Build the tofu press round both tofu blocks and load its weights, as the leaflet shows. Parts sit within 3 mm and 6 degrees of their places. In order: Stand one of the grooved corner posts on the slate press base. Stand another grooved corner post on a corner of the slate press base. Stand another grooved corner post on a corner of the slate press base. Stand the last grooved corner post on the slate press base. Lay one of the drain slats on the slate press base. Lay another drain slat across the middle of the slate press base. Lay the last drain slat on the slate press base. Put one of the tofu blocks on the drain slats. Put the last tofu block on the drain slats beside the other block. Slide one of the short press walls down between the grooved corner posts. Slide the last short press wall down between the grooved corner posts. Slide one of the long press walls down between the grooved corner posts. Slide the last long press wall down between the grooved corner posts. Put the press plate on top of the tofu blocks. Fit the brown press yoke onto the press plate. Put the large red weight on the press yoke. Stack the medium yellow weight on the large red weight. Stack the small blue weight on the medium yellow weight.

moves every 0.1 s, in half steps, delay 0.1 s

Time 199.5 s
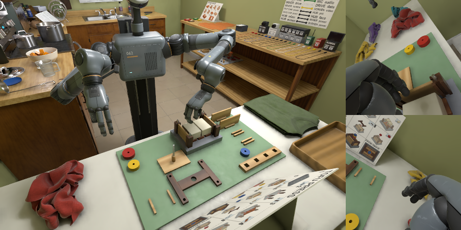C537 R444600378502600500534499406096t516488622i529606623m506607624r487540566e371607437 L527627419499600499569501572034t517478624i526428625m506427625r487460566e576563518

L554498527500462500500
L554500527500464500500
L554502529500464500500
L552504527500462500500
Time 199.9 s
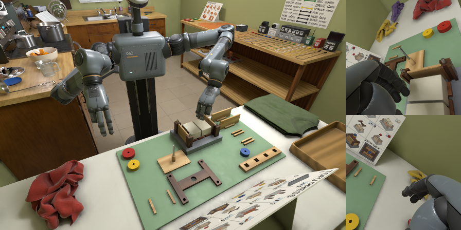C537 R444600378502600500534499406096t516488622i529606623m506607624r487540566e371607437 L539626424499600500546501589034t517478624i526428625m506427625r487460566e577560530

L552504527502462500500
L552504527500464500500
L554506527500464498500
L552508527500462498500
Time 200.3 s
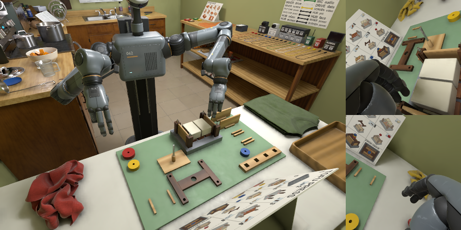C537 R444600378502600500534499406096t516488622i529606623m506607624r487540566e371607437 L551627430499600500519501598034t517478624i526428625m506427625r487460566e576559540

L552510527500462500500
L552510527500462500500
L554512527502462500500
L554516527502464500500
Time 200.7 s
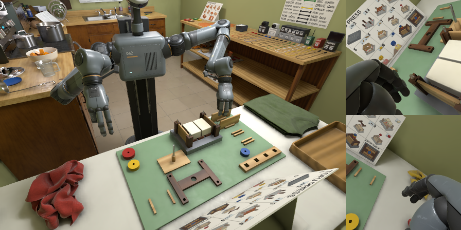C537 R444600378502600500534499406096t516488622i529606623m506607624r487540566e371607437 L562629436500600500489500599034t517478624i526428625m506427625r487460566e574557547

L554520527500464500500
L550524525500464500500
L544528522500468500500
L533530517500476500500
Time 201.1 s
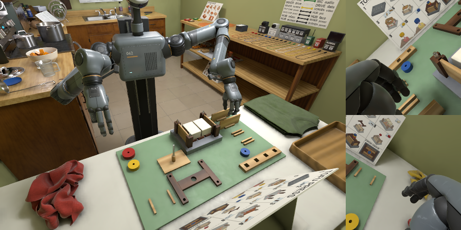C537 R444600378502600500534499406096t516488622i529606623m506607624r487540566e371607437 L574633442499600500462500593034t517478624i526428625m506427625r487460566e573557551

L519528510500486500500
L508518505500494500500
hold
hold
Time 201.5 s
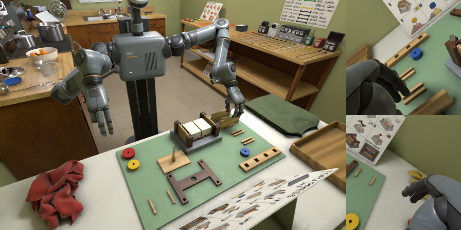C537 R444600378502600500534499406096t516488622i529606623m506607624r487540566e371607437 L579639444499600500451499587034t517478624i526428625m506427625r487460566e573558551

hold
L500500500
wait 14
L498510500t500494500i499506500m500506500
L498520498
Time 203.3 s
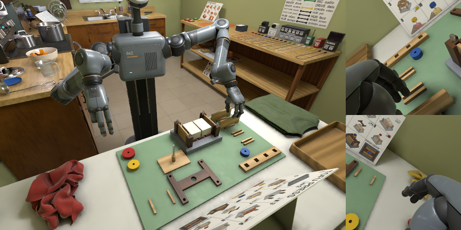C537 R444600378502600500534499406096t516488622i529606623m506607624r487540566e371607437 L579640444499600500451500587032t517477624i526429625m506428625r487460566e573558550

L498524498502500498500i499506500m500506500
L498524500t500495500i499506500m500506500
L498520500500500500500t500496500i499506500m500506500
L500514500t500495500i499506500m500506500
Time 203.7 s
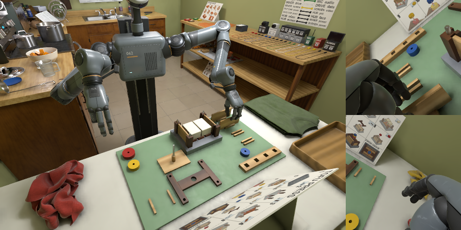C537 R444601378502600500534499406096t516488622i529606623m506607624r487540566e371607437 L578645444500600501451499587017t517470624i525437625m506437625r487460566e574560548

L500508500t500495500i499507500m500506500
L500506500t500495500i499507500m500506500
Lt500495499i499507499m500507499
Lt500495500m500507499
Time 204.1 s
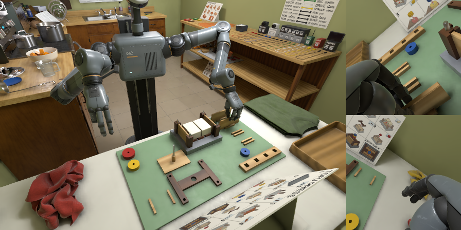C537 R444600378502600500534499406096t516488622i529606623m506607624r487540566e371607437 L579646444500600501451499587006t517466624i524444625m506444625r487460566e575560548

Lt501493498i500505498m500503498
Lt502485495i499507497m500505497r500500497
Lt503478491i499510496m500508495
Lt502480492r500500497
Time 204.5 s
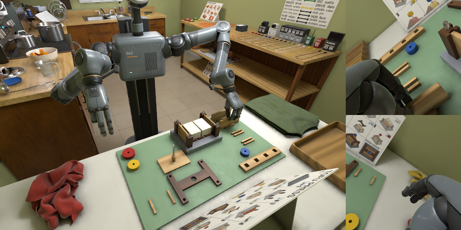C537 R444600378502600500534499406096t516488622i529606623m506607624r487540566e371607437 L579646444500600501451499587003t517464624i524445625m506445625r487460564e575560548

Lt502480492i499512495m500510495r500500497
Lt502481493i499512496r500500497
Lr500500497
hold
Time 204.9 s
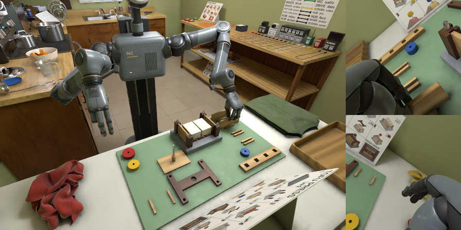C537 R444600378502600500534499406096t516488622i529606623m506607624r487540566e371607437 L578646444500600501451499587003t516464623i524445625m506445625r487460561e575560548

Lr500499497
hold
hold
Lr500499498
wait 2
L500482502
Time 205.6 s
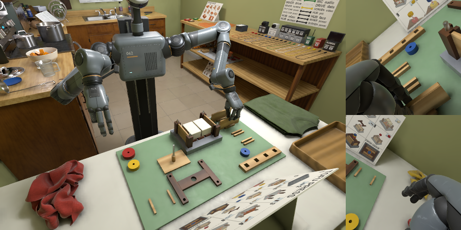C537 R444601378502600500534499406096t516488622i529606623m506607624r487540566e371607437 L578646444500600501451499587003t516464623i524445625m506445625r487458557e575560548

L500460500
L494436495
L487420487504500500500
L475416470510500503500
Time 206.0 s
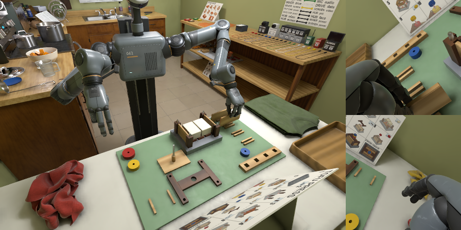C537 R444600378502600500534499406096t516488622i529606623m506607624r487540566e371607437 L578636443499600501451499587003t516464623i524446625m506445625r487458556e573557550

L462418452514500505500
L449430437515500507500e515502425
L438446426519500510500
L433458420521500508500
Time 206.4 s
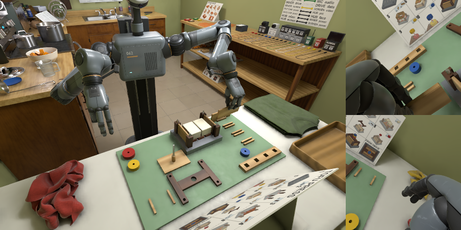C537 R444600378502600500534499406096t516488622i529606623m506607624r487540566e371607437 L569620433495599511451488587003t516464623i524446625m506445625r487458556e576558535

L431472420521500508500
L429482417521500510500
L429492417521500510500
L433504422519500508500t503480493i499512495m500509496r500499500
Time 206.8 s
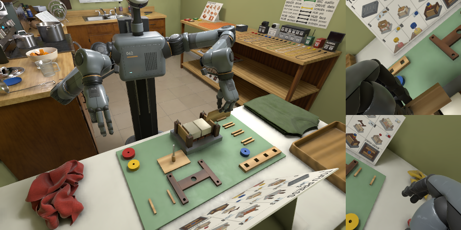C537 R444600378502600500534499406096t516488622i529606623m506607624r487540566e371607437 L553615415488595528453470583003t516464623i524445625m506445625r487458556e573561507

L440516428518500506500e455510398
L458524450512500505500e464508431
L476526474506500503500
L493516491
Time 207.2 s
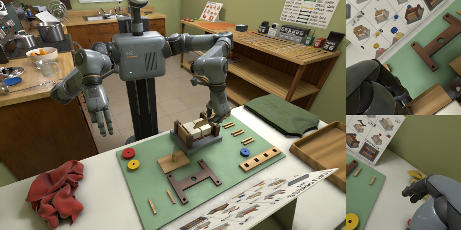C537 R443601377502600500533499406096t516488622i529606623m506607624r487540566e371607437 L541618402484590540455457578003t516464624i524446625m506445625r486457556e565563491

R504498502
hold
hold
R496500500
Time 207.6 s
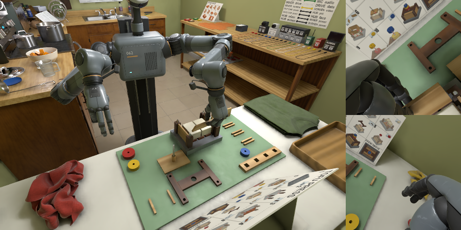C537 R444600378502600500534499406096t516488622i529606623m506607624r487540566e371607437 L541620402484590539455458578003t516464624i524446625m506445625r486457556e565563490

hold
L500498500
hold
hold
hold
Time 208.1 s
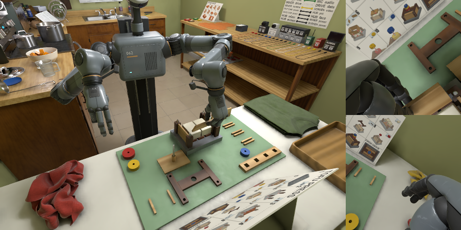C537 R443601377502600500534499406096t516488622i529606623m506607624r487540566e371607437 L541620402484590539455458578003t516464624i524446625m506445625r486457556e565563490

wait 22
Lt504480492
hold
hold
L498508500498498500500
L496516500
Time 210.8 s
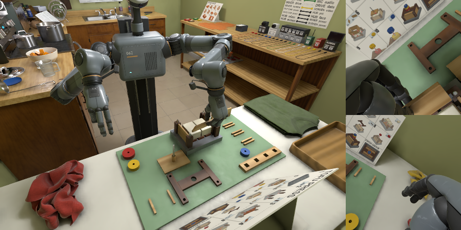C537 R443600378502600500534499406096t516488622i529606623m506607624r487540566e371607437 L541620402484590539455458578003t517464623i524445625m506445625r486457556e565563490

L498516500498498500500
L500514500
L500512500
L498508500
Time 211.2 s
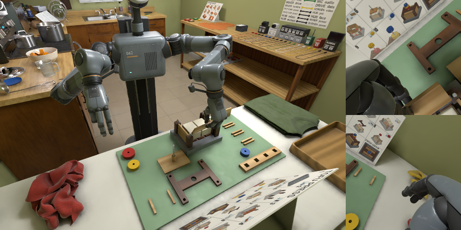C537 R443601377502600500534499406096t516488622i529606623m506607624r487540566e371607437 L540623402483591538453459578003t517464623i524445625m506445625r486457556e565565491

L498506498498498500500
L500504498498496502500
L502504500
L504504502498500504500
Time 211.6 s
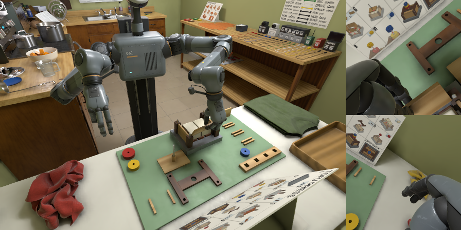C537 R443601377502600500534499406096t516488622i529606623m506607624r487540566e371607437 L540625401482591537452459578003t517464623i524445625m506445625r486457556e565565491

L502502502496502504500
L502500504492502501500
L497498510483502492500
L492496517473500486500
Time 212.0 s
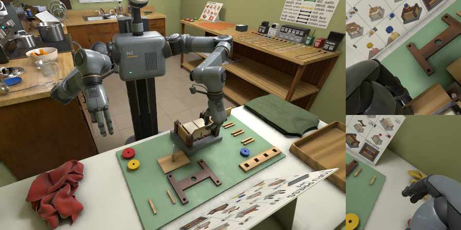C537 R443601377502600500534499406096t516488622i529606623m506607624r487540566e371607437 L541625401481592534454461580003t517464623i524445625m506445625r486457556e567566493

L488494523469500483500
L488496523469500483500
L488500523469500483500
L488502521471500483500e515500537
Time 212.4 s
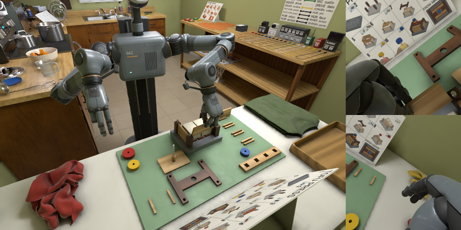C537 R443600378502600500534499406096t516488622i529606623m506607624r487540566e371607437 L539625405492599512451485586003t517464623i524445625m506445625r486457556e572565503

L491502513481500490500
hold
R500500500
hold
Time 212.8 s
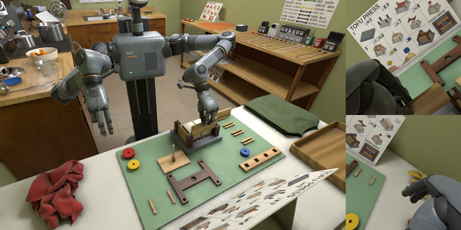C537 R443600378502600500534499406096t516488622i529606623m506607624r487540566e371607437 L538625407500600498450502587003t517464623i524445625m506445625r486457556e574566508

hold
hold
hold
L500500500
hold
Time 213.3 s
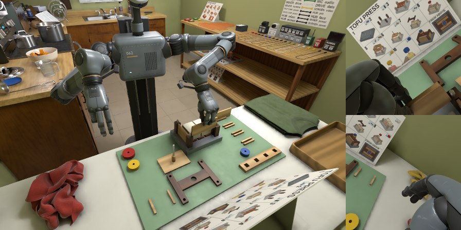C537 R444600378502600500534499406096t516488622i529606623m506607624r487540566e371607437 L538625407500600498450502587003t517464623i524445625m506445625r486457556e574566508

hold
hold
hold
hold
hold
hold
Lt503481493m500508496
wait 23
L500510500
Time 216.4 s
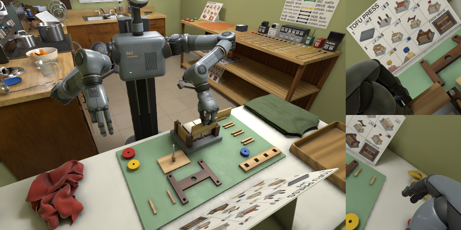C537 R444601378502600500534499406096t516488622i529606623m506607624r487540566e371607437 L538625407500600498450502587003t517464623i524445625m506445625r486457556e574566508

L500522502
L500536502
L500544500
L500540500
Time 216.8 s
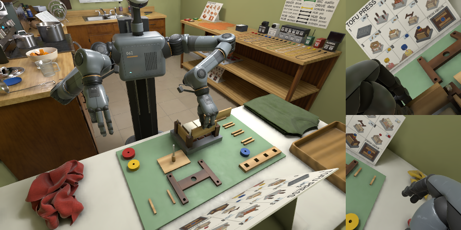C537 R443600378502600500534499406096t516488622i529606623m506607624r487540566e371607437 L538631407500600498450502587003t517464623i524445625m506445625r486457556e574568507

L500530500
L500518500
L500510502
L500504500t502481494i499513495
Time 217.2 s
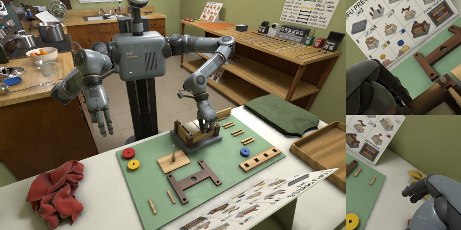C537 R443601378502600500534499406096t516488622i529606623m506607624r487540566e371607437 L538637407500600498450502587003t517464623i524445625m506445625r486457556e574571506

hold
hold
hold
hold
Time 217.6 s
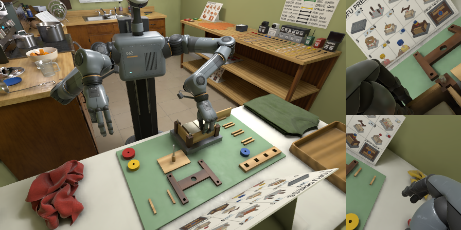C537 R444601378502600500534499406096t516488622i529606623m506607624r487540566e371607437 L538637407500600498450502587003t516464624i524446625m506445625r486457556e574571506

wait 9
Lt502486495i499509496m500506497
Lt500496499i500503499m500502499
L500498502t500501500i500499500m500499500
Lt500501500i500499500m500499500
L500498500t500502500i500498500m500498500
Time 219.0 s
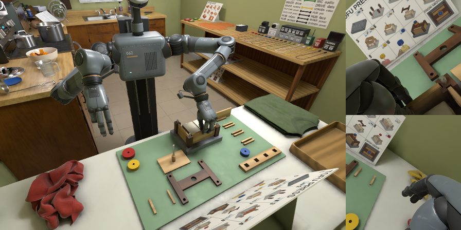C537 R443601378502600500534499406096t516488622i529606623m506607624r487540566e371607437 L538637407500600498450502587006t516467624i524444625m506444625r486457556e574571506

Lt500502500i500498500m500498500
Lt500505500i501492500m500493500r500501502
Lt500510499i501488499m500489499r500501505
Lt501511499i501487499m500487499r500501505
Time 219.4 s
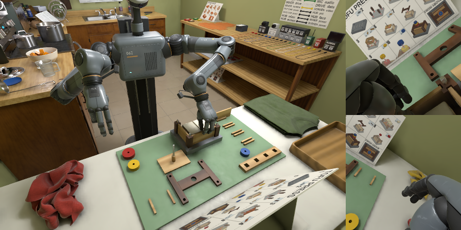C537 R443601378502600500534499406096t516488622i529606623m506607624r487540566e371607437 L538637407500600498450502587018t516471624i525437625m506437625r487458558e574571506

Lt501507500i501490500r500501505
Lr500501505
Lt500501500i500498500r500501505
hold
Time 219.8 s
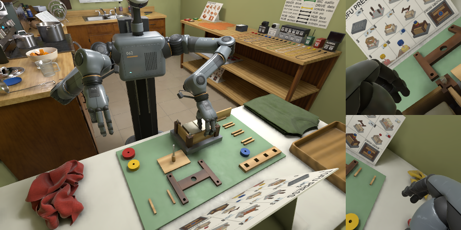C537 R443601378502600500534499406096t516488622i529606623m506607624r487540566e371607437 L538637407500600498450502587034t517479624i526428625m506428624r487459565e574571506

hold
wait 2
L500494500
L500478500
L502458504e503474512
